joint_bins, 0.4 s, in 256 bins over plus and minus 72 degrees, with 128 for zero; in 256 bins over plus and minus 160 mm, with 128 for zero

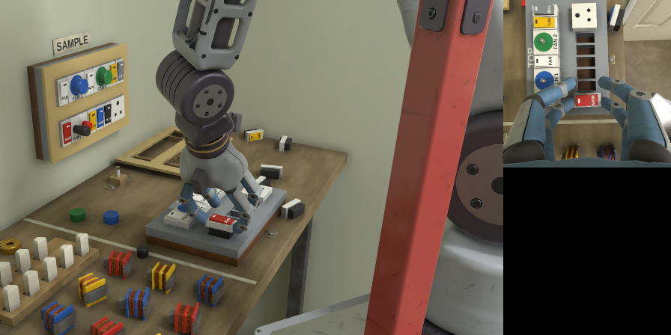R joints -34 26 138 -64 28 -126, 666 120 844, 27 -33 -90, -77 -64 0, 33, tips 18 -24 147, 18 24 146, -18 28 147, -18 -28 147. Torso joints 381. Base. Camera -35 469 1265, 80 -45 -40, -47 -88 5

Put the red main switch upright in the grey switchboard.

128 129 128 126 127 130 66 128 128 128 128 128 128 128 126 127 128 129 127 128 128 128 128
